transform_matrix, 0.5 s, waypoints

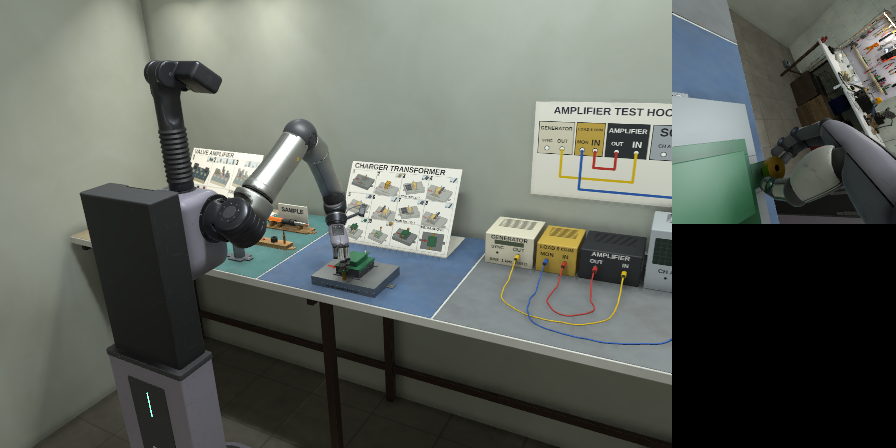R 412 -233 86, 0 1 -100, -82 -57 0, 23, tips 10 20 104, 20 55 105, 5 56 105, -9 36 47. Base. Camera -867 -1021 766, 79 50 -35, 51 -86 -6
matrix: 0.570 -0.821 -0.004 0.412 -0.821 -0.570 0.009 -0.233 -0.010 -0.002 -1.000 0.086; gripper: 0.023; thumb: 0.010 0.020 0.104; index: 0.020 0.055 0.105; middle: 0.005 0.056 0.105; ring: -0.009 0.036 0.047
base: 0.000 0.000 0.000

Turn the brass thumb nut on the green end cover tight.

matrix: 0.962 0.273 -0.002 0.414 0.273 -0.962 0.003 -0.233 -0.001 -0.003 -1.000 0.087; gripper: 0.029; thumb: 0.012 0.018 0.104; index: 0.020 0.060 0.105; middle: 0.005 0.060 0.105; ring: -0.009 0.034 0.055
